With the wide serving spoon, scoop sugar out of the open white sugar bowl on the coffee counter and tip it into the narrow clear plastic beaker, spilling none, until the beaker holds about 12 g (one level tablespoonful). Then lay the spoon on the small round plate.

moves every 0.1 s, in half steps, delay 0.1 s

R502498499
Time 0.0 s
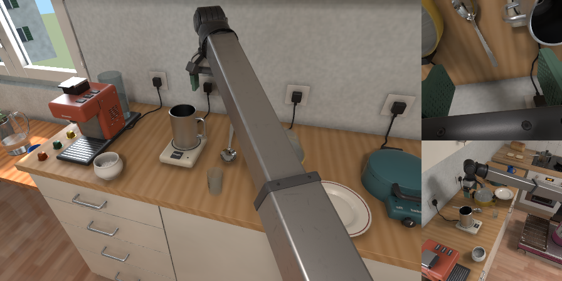C537 R497585428500600501405500530094e504546405

R502498499500498500500
R503498501502496499500
R505502503504486499500
R509506503506474500500
R511510503506460500500
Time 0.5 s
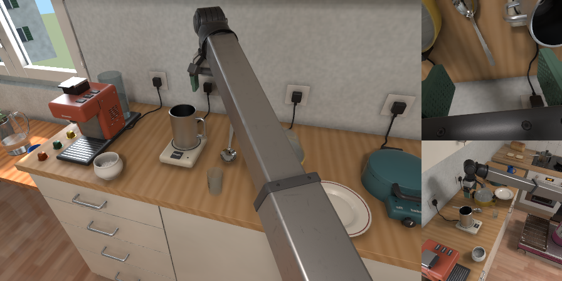C537 R498586428501600502403500523094e504546405

R514514504506450500500
R514518506506444500500
R514520506506442500500
R514522504504440501500
R514524504503440501500
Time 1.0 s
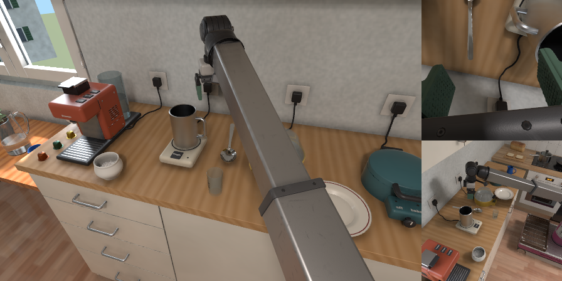C537 R501591429498600508403500476094e507551403

R516524503501440502500
R516524503500442500500
R516526503497442499500
R513528502497440499497
R513528502500440500500
